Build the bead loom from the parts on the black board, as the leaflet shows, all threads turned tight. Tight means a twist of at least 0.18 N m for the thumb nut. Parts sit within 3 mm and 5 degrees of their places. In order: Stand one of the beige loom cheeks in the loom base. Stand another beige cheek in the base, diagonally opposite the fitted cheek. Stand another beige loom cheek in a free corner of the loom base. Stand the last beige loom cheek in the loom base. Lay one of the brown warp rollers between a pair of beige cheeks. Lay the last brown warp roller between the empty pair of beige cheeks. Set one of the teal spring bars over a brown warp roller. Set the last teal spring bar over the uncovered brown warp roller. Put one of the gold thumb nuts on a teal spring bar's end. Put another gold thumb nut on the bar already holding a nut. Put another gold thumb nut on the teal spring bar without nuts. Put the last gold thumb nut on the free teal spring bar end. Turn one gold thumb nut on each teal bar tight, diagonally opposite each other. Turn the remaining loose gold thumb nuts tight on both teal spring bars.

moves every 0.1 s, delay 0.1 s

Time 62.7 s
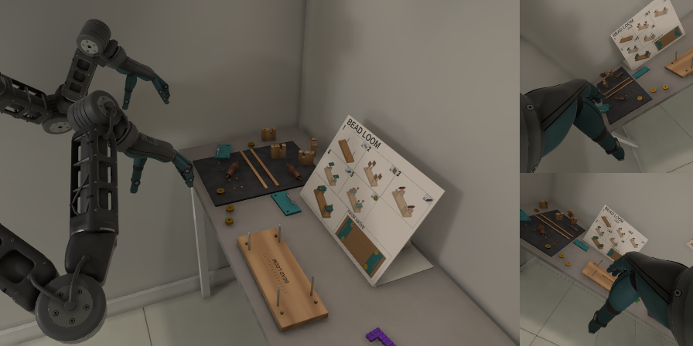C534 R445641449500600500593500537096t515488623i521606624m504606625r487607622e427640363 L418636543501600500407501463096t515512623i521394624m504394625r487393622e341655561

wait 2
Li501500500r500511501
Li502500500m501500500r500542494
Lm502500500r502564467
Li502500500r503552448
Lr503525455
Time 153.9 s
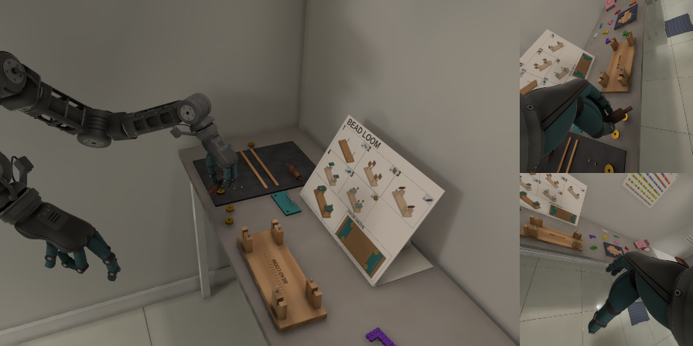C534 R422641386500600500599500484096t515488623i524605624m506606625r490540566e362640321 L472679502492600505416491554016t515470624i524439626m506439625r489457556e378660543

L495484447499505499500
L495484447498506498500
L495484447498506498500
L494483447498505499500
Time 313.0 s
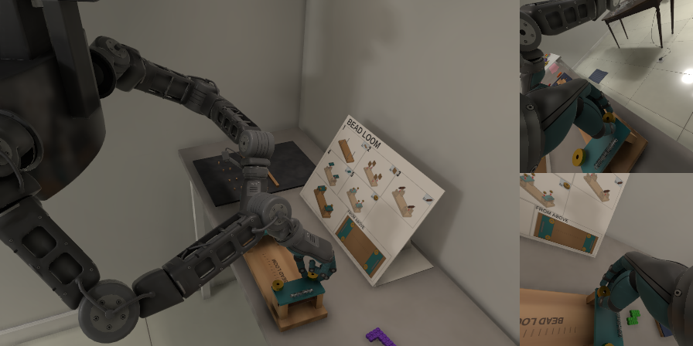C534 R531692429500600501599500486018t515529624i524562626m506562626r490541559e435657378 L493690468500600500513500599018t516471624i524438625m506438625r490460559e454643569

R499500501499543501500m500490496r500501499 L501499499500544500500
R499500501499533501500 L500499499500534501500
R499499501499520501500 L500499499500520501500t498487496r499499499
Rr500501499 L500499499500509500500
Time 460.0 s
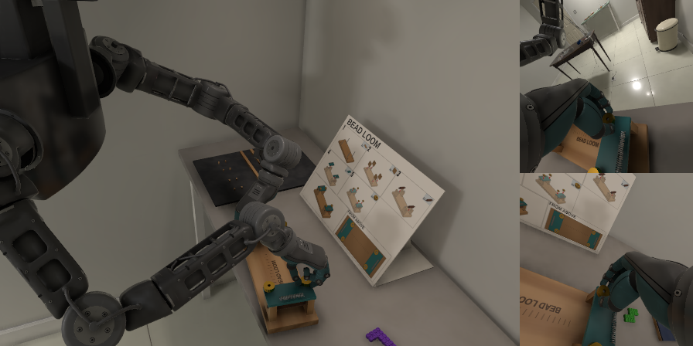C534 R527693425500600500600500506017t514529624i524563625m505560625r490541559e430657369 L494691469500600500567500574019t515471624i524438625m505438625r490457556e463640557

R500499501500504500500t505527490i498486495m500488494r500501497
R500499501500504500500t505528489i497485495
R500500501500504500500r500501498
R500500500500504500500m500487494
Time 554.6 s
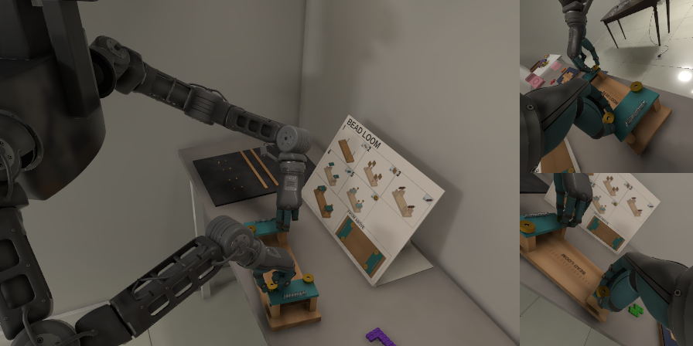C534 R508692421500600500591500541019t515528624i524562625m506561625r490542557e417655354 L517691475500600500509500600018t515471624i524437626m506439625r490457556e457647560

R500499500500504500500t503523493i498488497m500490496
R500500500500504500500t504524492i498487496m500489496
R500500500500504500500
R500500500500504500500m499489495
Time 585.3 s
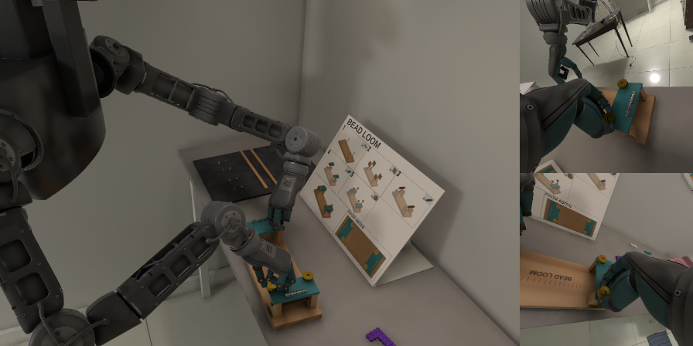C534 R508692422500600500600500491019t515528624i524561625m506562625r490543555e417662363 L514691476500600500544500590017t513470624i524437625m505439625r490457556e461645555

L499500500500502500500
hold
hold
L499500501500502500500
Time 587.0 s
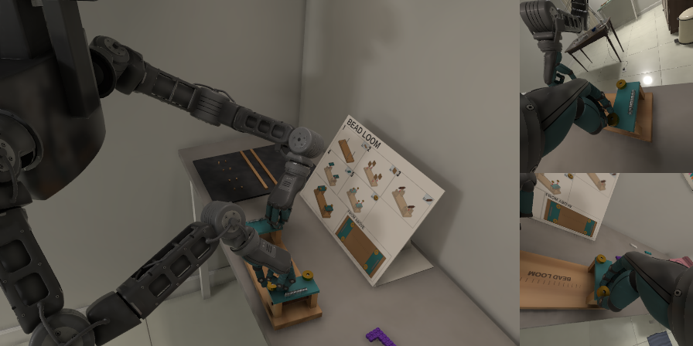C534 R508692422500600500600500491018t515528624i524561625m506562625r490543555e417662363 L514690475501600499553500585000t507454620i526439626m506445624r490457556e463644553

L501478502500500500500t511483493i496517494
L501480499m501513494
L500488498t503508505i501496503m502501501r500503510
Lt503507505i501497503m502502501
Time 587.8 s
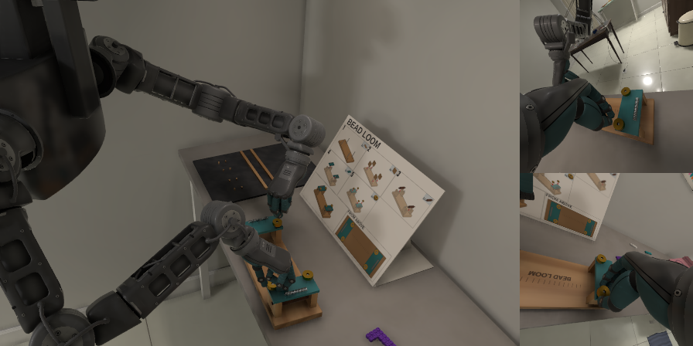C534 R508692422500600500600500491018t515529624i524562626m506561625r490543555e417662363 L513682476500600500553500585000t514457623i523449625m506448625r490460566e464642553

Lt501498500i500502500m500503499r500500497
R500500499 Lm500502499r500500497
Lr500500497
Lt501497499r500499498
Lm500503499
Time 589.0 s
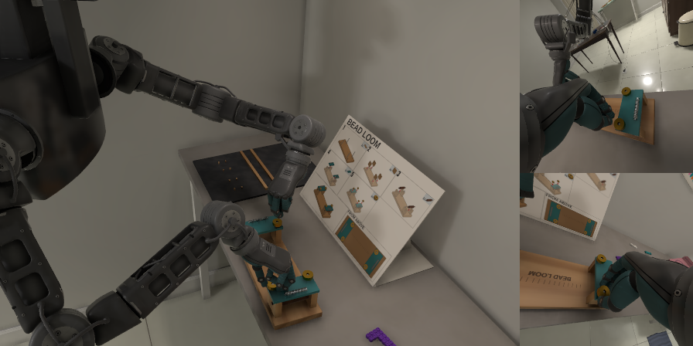C534 R508692422500600500600500491018t515529624i524562626m506561625r490543555e417662364 L514681476500600499553500585000t515457624i524449626m507448626r490459561e464642553

Lm499502499
Lt501504500i500495500m500496499r500500501
Lt500515501i502483502m500487500r500501504
Lt500522501i501479501m500483501r500501505
Li500486500m500483501
Li499491499m500489500r500500502
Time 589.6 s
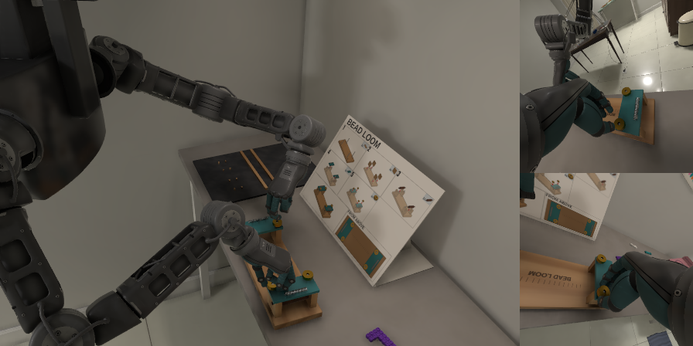C534 R508692422500600500600500491018t515529624i524562626m506561625r490543555e417662363 L514681476500600499553500585030t515476625i524431627m507432626r490460565e464642553

Li499496499
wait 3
Rt501515496m500495498
hold
hold
L500500499500493500500
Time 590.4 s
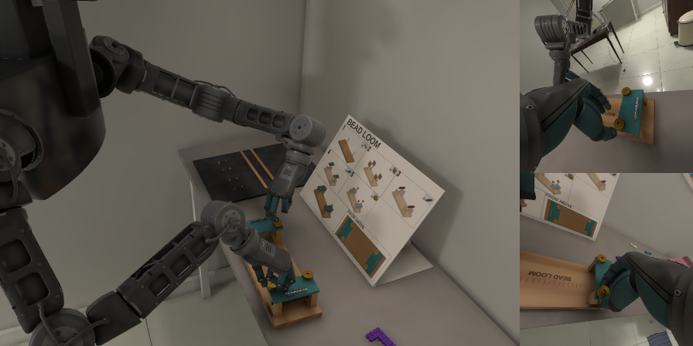C534 R508692422500600500600500491018t515529624i524562626m506562626r490543555e417662364 L514681476500600500553500585038t515480625i524427626m507426626r490460566e464642553

L500500499500485500500
L499500500500478500500
L500500500500473499500
L500500500500471499500
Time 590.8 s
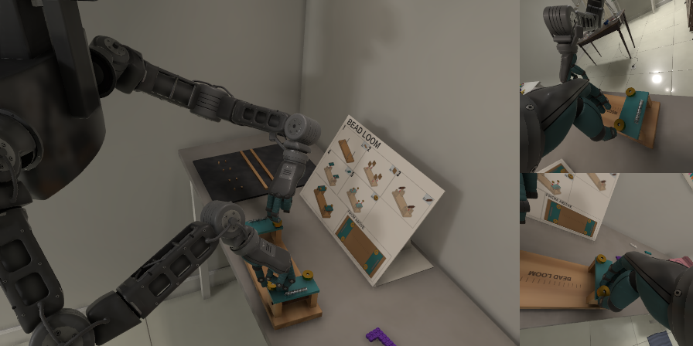C534 R508692422500600500600500491018t515529624i524562626m506562626r490543555e417662364 L513681476500600500532500595038t515480625i524427626m507426626r490460566e460644559

L500500500500471500500
L500500500500471500500
L500500500500470500500
L500500500500470500500
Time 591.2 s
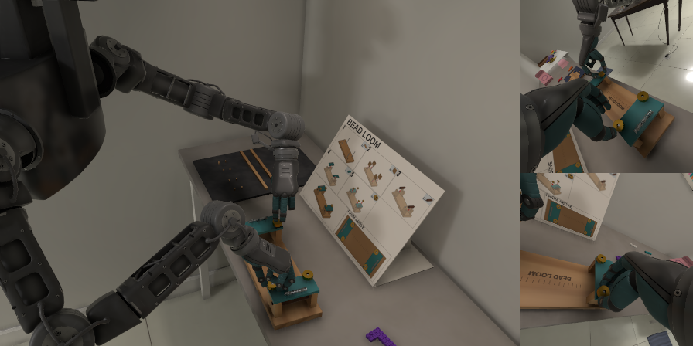C534 R508692422500600500600500491018t515529624i524562626m506562626r490543555e417662364 L514681476500600500496500600038t515480625i524427626m507426626r490460566e455645565

L500499500500470500500
L500499499500471499500
L500500499500470499500
L500500499500470500500
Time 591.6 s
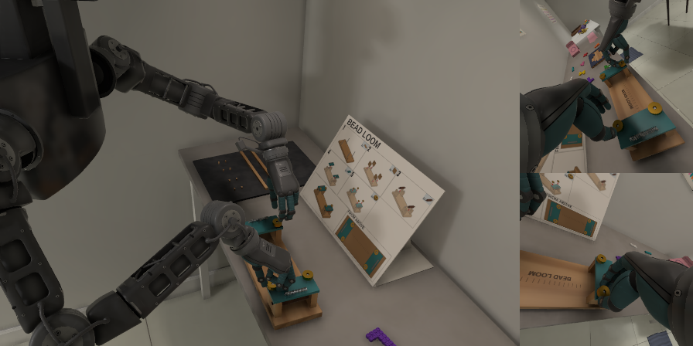C534 R508692422500600500600500491018t515529624i524562626m506562626r490543555e417662364 L514681476501600501450500587038t515480625i524427626m507426626r490460566e450648569

L499500500499470500500
L500499500500471500500
L500500500500471500500
L500500499500470500500
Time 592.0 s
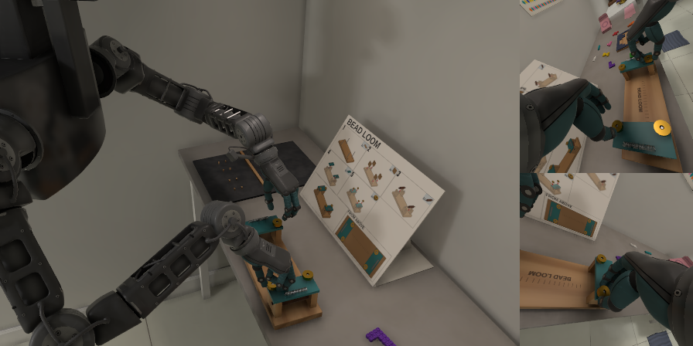C534 R508692422500600500600500491018t515529624i524562626m506562626r490543555e417662364 L513681477500600500422500562038t515480625i524427626m507426626r490460566e448651568

L499500499500470499500
L500499499500470499500
L500499499500471500500
L500499500501471500500
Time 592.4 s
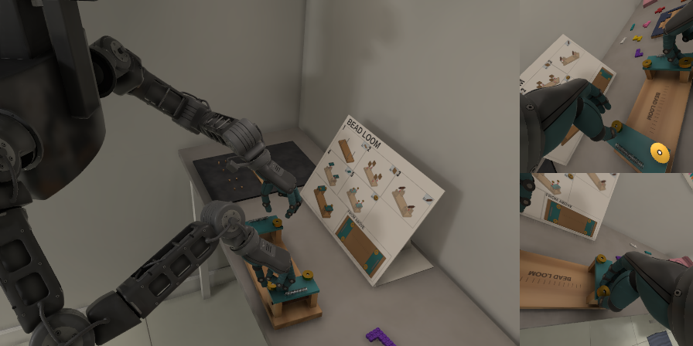C534 R508692422500600500600500491018t515529624i524562626m506562626r490543555e417662364 L513681477500600500403500524038t515480625i524427626m507426626r490460566e447656560

L500500500501473500500
L500500499500480500500e504504483
L500500499500488500500
Ri498491497 L500499500501494500500
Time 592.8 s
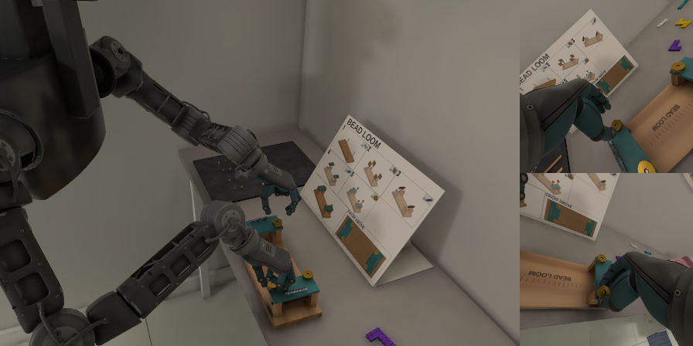C534 R508692422500600500600500491018t515529624i524562626m506562626r490543555e417662364 L513681477500600500401500487038t515480625i524427626m507426626r490460566e448660551

L500500499500496500500
L501500500500498500500
hold
hold
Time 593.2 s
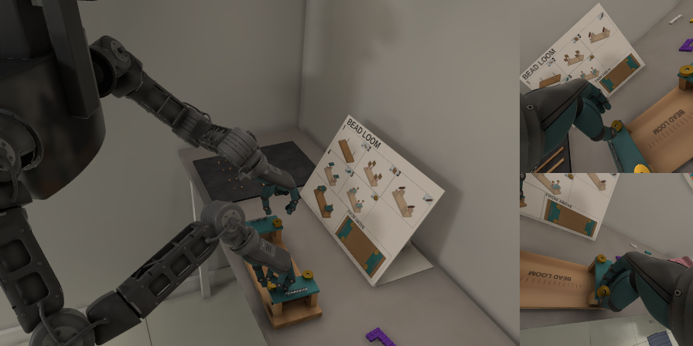C534 R508692422500600500600500491018t515529624i524562626m506562625r490543555e417662364 L513681477500600500402500480038t515480625i524427626m507426626r490460566e449660549

L500501499500500500500
hold
hold
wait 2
L499507500
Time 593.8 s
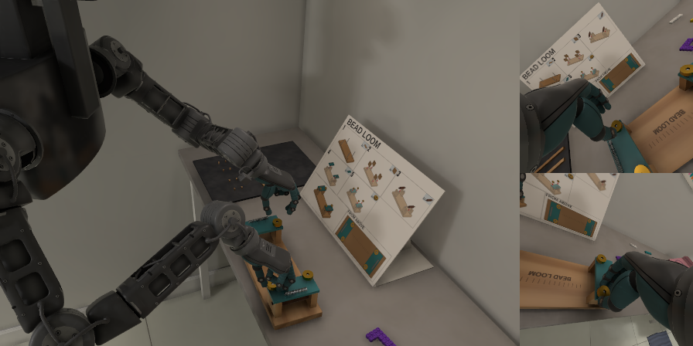C534 R508692422500600500600500491018t515529624i524562626m506562625r490543555e417662364 L513681477500600500402500480038t515480625i524427626m507426626r490460566e449660549

L498515501
L498518502
L499515501
L499513500
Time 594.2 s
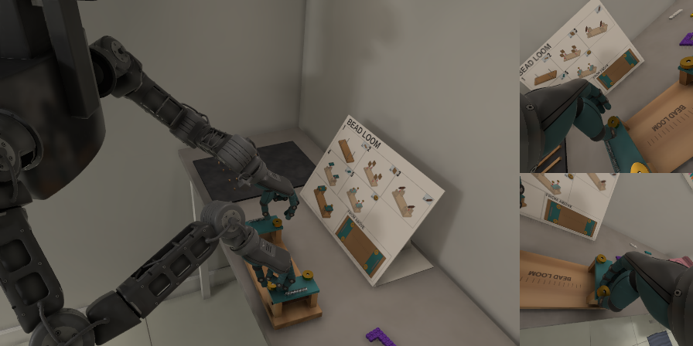C534 R508692422500600500600500491018t515529624i524562625m506562625r490543555e417662364 L513687477500600500402500480038t515480625i524427626m507426626r490460566e446662551

L500511500
L501509500
L500508499
L499506499
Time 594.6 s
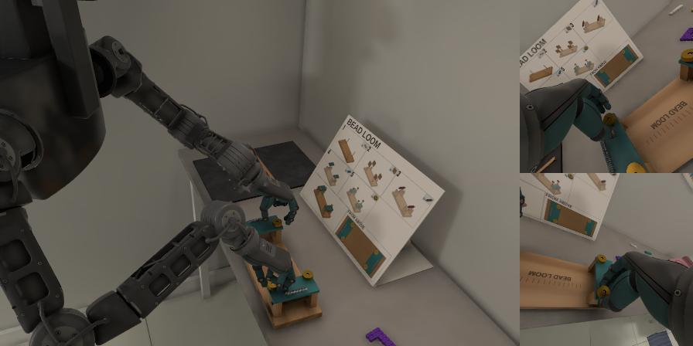C534 R508692422500600500600500491018t515529624i524562625m506562625r490543555e417662364 L513691477500600500402500479038t515480625i524427626m507426626r490460566e445663551

L500503499
Lt501500500
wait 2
L499501500
L499500500t502499500
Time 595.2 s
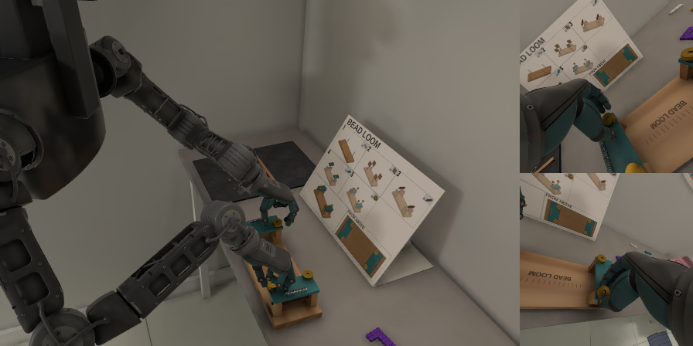C534 R508692422500600500600500491018t515529624i524562625m506562625r490543555e417662364 L513691477500600500402499480038t515480625i524427626m507426626r490460566e445663551

L500499499
L500498499
hold
Lt499500500
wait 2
L500500499t500495500i500506500m500506500
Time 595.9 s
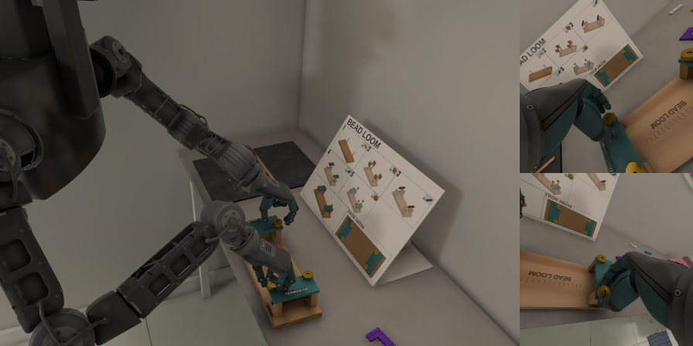C534 R508692422500600500600500491018t515529624i524562625m506562625r490543555e417662364 L513691477500600500402500480038t515479625i524427626m507426626r490460566e445663551

hold
L500500498t500495500i500506500m500506500
Lt500495500i500506500m500506500
Lt500495500i500506500m500506500
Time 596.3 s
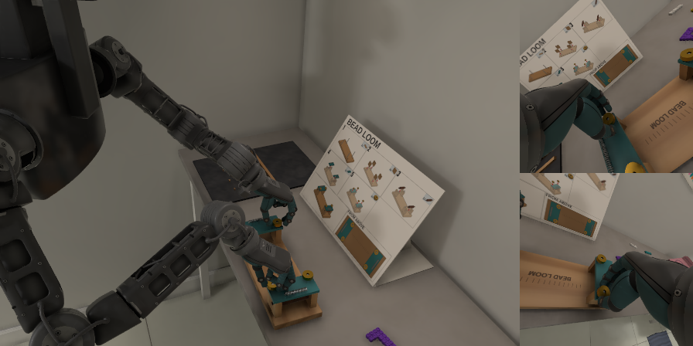C534 R508692422500600500600500491018t515529624i524562625m506562625r490543555e417662364 L513691477500600500402500480027t515474625i524433626m507433626r490460566e445663551

Lt500495500i500506500m500506500
Lt500500499i500506500m500501500
L500500500t500496499i500502499m499503499
Lt501490497i499504498m499505497r500500498
Lt501486497i499505498m499507497r500500497
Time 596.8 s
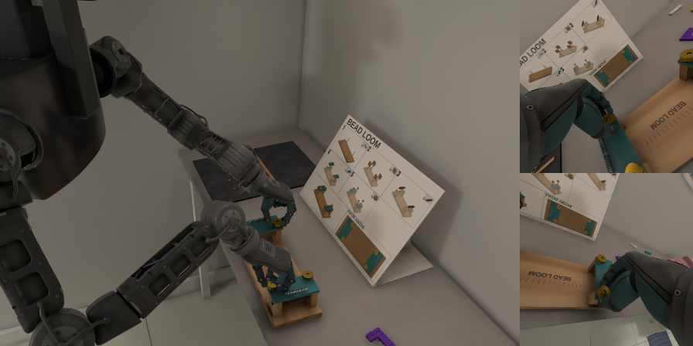C534 R508692422500600500600500491018t515529624i524562625m506562625r490543555e417662364 L513691477500600500402500480021t515473624i524438626m507436626r490460566e445663550

Lt501489497i499505498m500506497
Lm500505498r500500497
Lt500488497i499506498m500507498r500500497
L500499499500501500500t501481494i498509497m500510496
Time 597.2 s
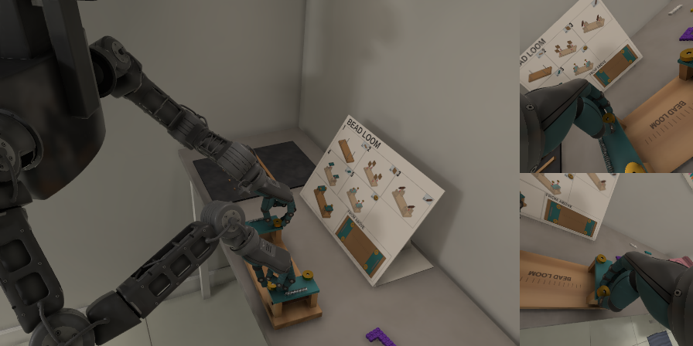C534 R508692422500600500600500491018t515529624i524562625m506562625r490543555e417662364 L513691477500600500402500480019t516471624i524438625m506437625r490460562e445663551

L500499499500503500500t501479493i498510497r500500497
L500500500500504500500m500511495
L500500500500504500500t501479493i498511496r500499497
L500499499500504500500t501478493
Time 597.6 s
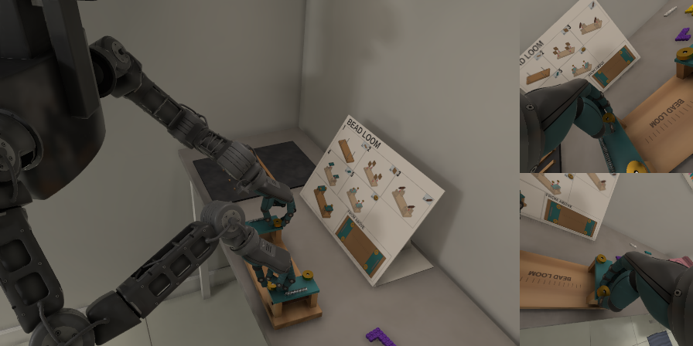C534 R508692422500600500600500491018t515529624i524562625m506562625r490543555e417662364 L513691477500600500401500484018t516470624i524438625m506437625r490460559e445662551

L500499499500504500500r500499498
L500500499500504500500t500475491i498513496m499512495r500499499
L500500499500504500500t500473489i498514495m499514494r500499499
L500500499500504500500t500471489i498515495r500499499
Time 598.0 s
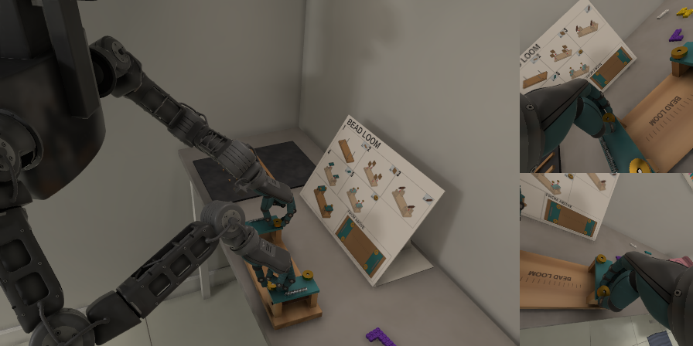C534 R508692422500600500600500491018t515529624i524562625m506562625r490543555e417662364 L513691477500600501401500490017t517470624i523438625m506437625r490458556e445662553

L500500499499504500500m500514494
L501499499499504500500
L500500499500504500500
L500500499500504500500
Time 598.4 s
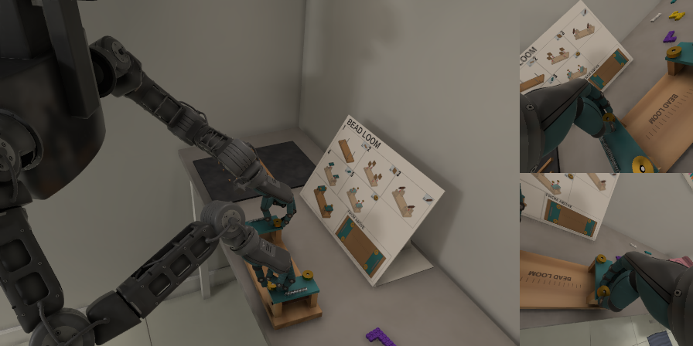C534 R508692422500600500600500491018t515529624i524562625m506562625r490543555e417662364 L513691477500600500400500494017t518470624i524438625m506438625r490457556e444661554

L500500499500504500500
Lt498471489
hold
hold
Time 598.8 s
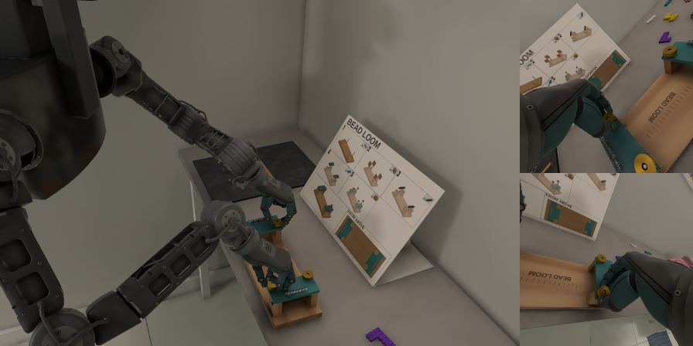C534 R508692422500600500600500491018t515529624i524562625m506562625r490543555e417662364 L513691477500600500400500498017t518470624i524438625m506437625r490457556e444661555

L500500499500502500500t497472488
L500500499500503500500
L500500499500504500500
L500500499500504500500
L500500499500504500500t495472489e502496506
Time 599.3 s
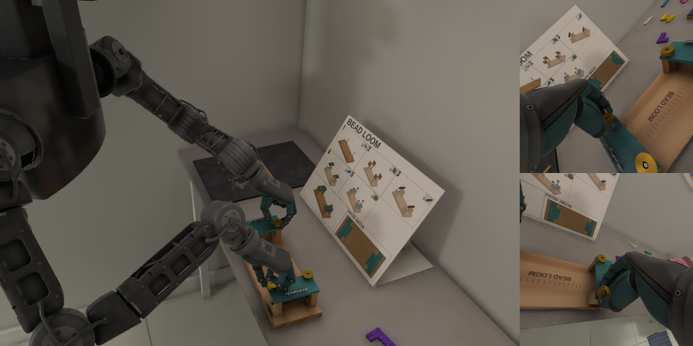C534 R508692422500600500600500491018t515529624i524562625m506562625r490543555e417662364 L513691477500600500400500502017t518470624i524438625m506437625r490457556e444660556

L500500499499504500500
L500500499499505500500
L500500499500504500500
hold
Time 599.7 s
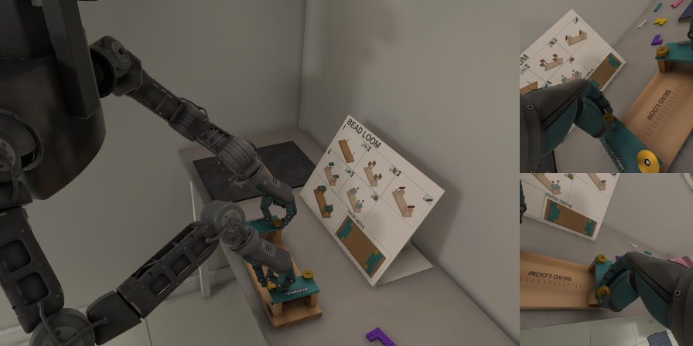C534 R508692422500600500600500491018t515529624i524562625m506562625r490543555e417662364 L513691477500600500400500507017t518470624i524438625m506437625r490457556e445659558

hold
Rt503515496i498490497m501495499 L500500500500503500500t494472489
L500500500500504500500
L500500500500505500500
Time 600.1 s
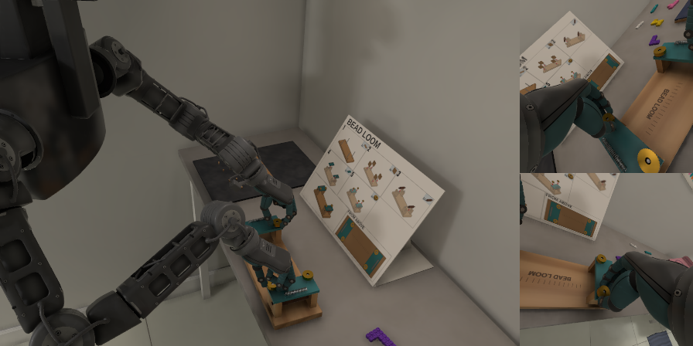C534 R508692422500600500600500491018t515529624i524562626m506562626r490543555e417662364 L513691477500600500401500510017t518470624i524439625m506437625r490457556e445659559

L500500500500505500500
L500500500500505500500t493472488i498513495
L500500499500504500500
hold
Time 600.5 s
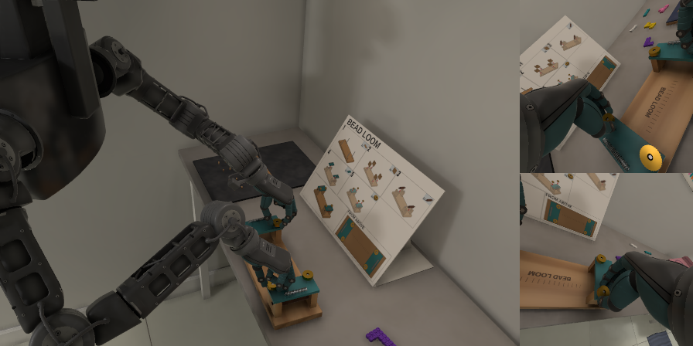C534 R508692422500600500600500491018t515529624i524562626m507562626r490543555e417662363 L513691477500600500401500516016t518470624i524439625m506437625r490457556e445658560

hold
hold
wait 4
L500500498500503501500
L500500498500504501500
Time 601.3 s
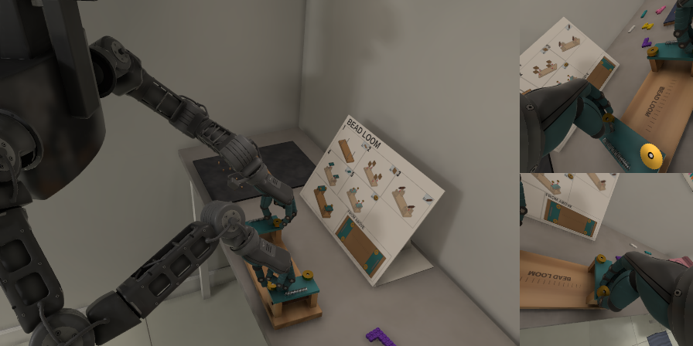C534 R508692422500600500600500491018t515529624i524562626m507562626r490543555e417662363 L513691477500600500401500517017t515470624i524440625m506437625r490457556e445658560

L500500499500505500500
L500500499499505500500
L500500499499505500500
L500500498500505500500
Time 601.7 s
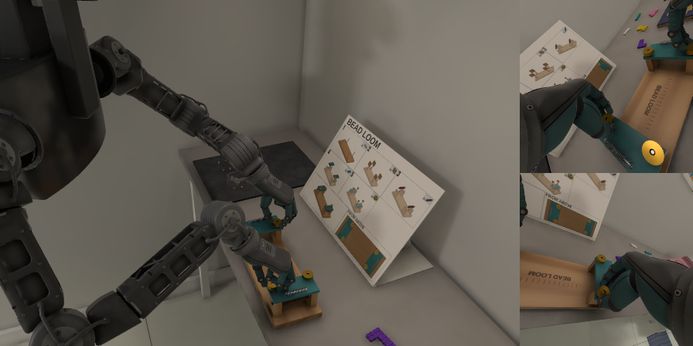C534 R508692422500600500600500491018t515528624i524562626m507562626r490543555e417662363 L513691477500600500403500523017t515470624i524440625m506437625r490457556e445657561

hold
hold
L500500499500502500500
L500500499500504500500
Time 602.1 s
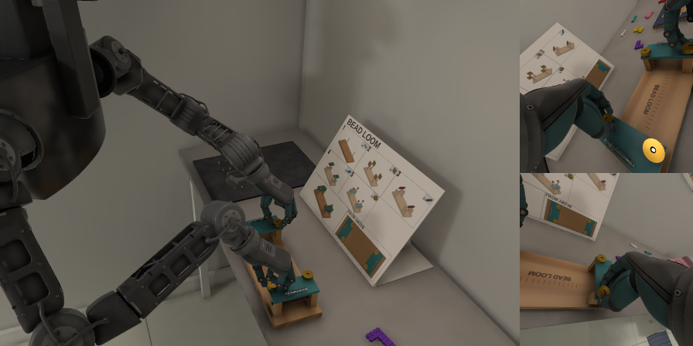C534 R508692422500600500600500491018t515528624i524562626m507562626r490543555e417662363 L513691477500600500403500525017t515470624i524440625m506437625r490457556e445657562

L500500499500505500500
L500500499499505500500
L500500499499505500500
L500500499500505500500
